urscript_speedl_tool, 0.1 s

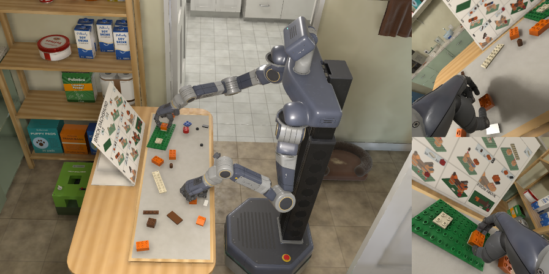R -154 1355 1564, -1 100 0, -98 -1 21, 26, tips 15 26 124, 24 66 125, 6 67 125, -10 43 56, -22 41 51. L 4 1353 1103, -1 100 0, 100 1 -2, 18, tips 17 -24 106, 17 -70 108, 7 -43 74, -10 -40 66, -21 -39 60. Base. Camera 2253, 3 67 74, 100 -4 0

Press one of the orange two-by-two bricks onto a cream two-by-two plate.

speedl(in_tool([0.000, 0.005, -0.030, 0.00, 0.00, 0.00]), a=5) # right
rq_move(219) # right
set_thumb([-0.005, -0.081, 0.020]) # right
set_index([0.005, 0.041, 0.010]) # right
set_middle([0.000, 0.042, 0.011]) # right
set_ring([0.000, 0.000, 0.000]) # right
set_little([0.000, 0.000, 0.000]) # right
speedl(in_tool([0.005, -0.005, 0.038, -0.04, -0.02, 0.00]), a=5) # left
rq_move(208) # left
set_thumb([0.000, 0.000, 0.000]) # left
set_index([0.000, 0.000, 0.000]) # left
set_middle([0.000, 0.000, 0.000]) # left
set_ring([0.000, 0.000, 0.000]) # left
set_little([0.000, 0.000, 0.000]) # left
set_base([0.000, 0.000, 0.00])
